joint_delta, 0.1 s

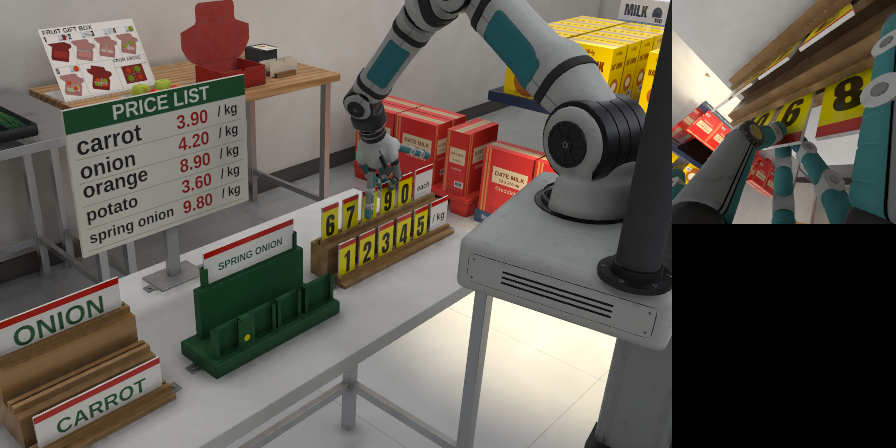R joints 24 52 86 -37 41 14, 601 -347 164, -5 -41 -91, 99 -16 2, 4, tips 0 -9 148, 112 -36 130, 7 8 151, -7 8 151, -113 -37 129. Torso joints 867. Base. Camera -180 1033 809, 50 -75 -43, -82 -57 2

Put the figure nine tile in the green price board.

R500500500500500500496t500502498i499500501m497497495r503497495l504502504
